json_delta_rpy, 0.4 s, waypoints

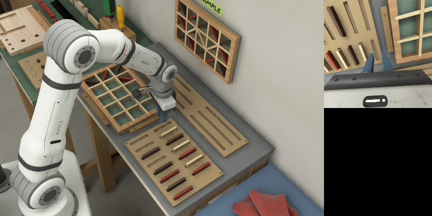R 483 194 48, -1 0 -100, -11 99 0, 20. Camera 196 -602 1049, 23 62 -75, 94 -34 0

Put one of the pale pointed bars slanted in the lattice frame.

{"arm": {"position": {"x": 10.1, "y": -43.6, "z": -13.0}, "rotation": {"roll": -0.4, "pitch": -0.3, "yaw": 8.5}}}
